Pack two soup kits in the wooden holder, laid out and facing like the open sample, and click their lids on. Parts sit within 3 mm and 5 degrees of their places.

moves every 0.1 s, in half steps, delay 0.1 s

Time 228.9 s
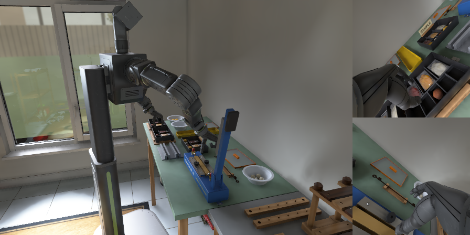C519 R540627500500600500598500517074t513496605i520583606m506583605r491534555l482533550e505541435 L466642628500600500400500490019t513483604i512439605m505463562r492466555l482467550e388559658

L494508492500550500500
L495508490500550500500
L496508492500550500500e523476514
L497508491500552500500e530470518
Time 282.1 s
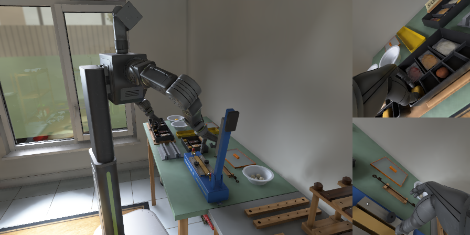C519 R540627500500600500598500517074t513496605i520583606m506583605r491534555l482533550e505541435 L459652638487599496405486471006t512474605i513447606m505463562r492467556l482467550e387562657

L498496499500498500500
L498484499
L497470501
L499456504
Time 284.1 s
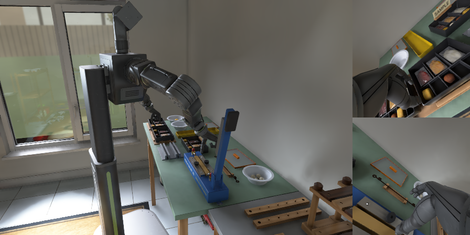C519 R540627500500600500598500517074t513496605i520583606m506583605r491534555l482533550e505541435 L459641640489599496406489469023t512485605i512435606m505463562r492467556l482467550e384554659

L489510494506500483500
L489512494507500479500
L487514494508500477500
L485516493508500475500
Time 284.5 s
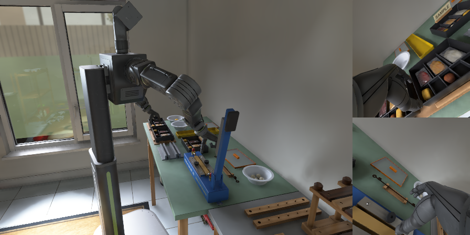C519 R540627500500600500598500517074t513496605i520583606m506583605r491534555l482533550e505541435 L458643640499600500405499469030t512490605i512432606m505463562r492467556l482467550e382554658

L485518493509500473500
L486522491509500473500
L486526491508500475500
L490534492506502483500
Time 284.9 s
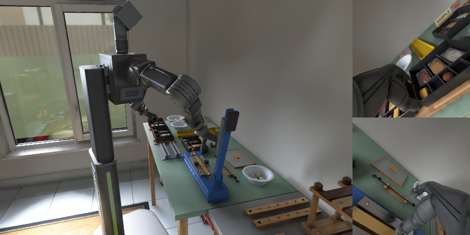C519 R540627500500600500598500517074t513496605i520583606m506583605r491534555l482533550e505541435 L456645639513599504406514469030t512490605i512432606m505463562r492467556l482467550e379556656

L493540496504502489500
L497542497
L496538499e508520494
L498530499
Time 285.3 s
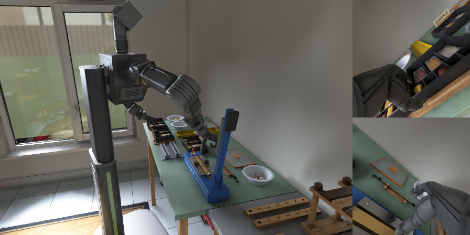C519 R540627500500600500598500517074t513496605i520583606m506583605r491534555l482533550e505541435 L456651638519598506407520470030t512490605i512432606m505463562r492467556l482467550e378561653

L498522499
L496512499
L492506497
L492504499
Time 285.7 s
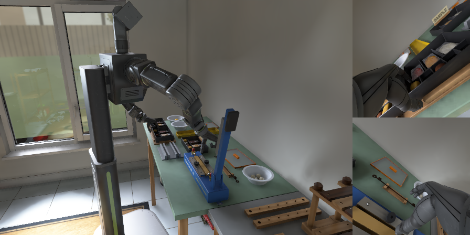C519 R540627500500600500598500517074t513496605i520583606m506583605r491534555l482533550e505541435 L456654638520598507407521470030t512490605i512432606m505463562r492467556l482467550e379563653

hold
L493502502
L493502502
hold
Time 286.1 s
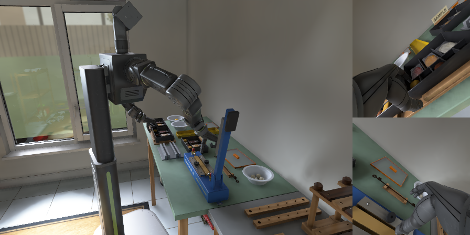C519 R540627500500600500598500517074t513496605i520583606m506583605r491534555l482533550e505541435 L455654638519598506407521470030t512490605i512432606m505463562r492467556l482467550e379563653

hold
L500500500
L502496501
L502482501
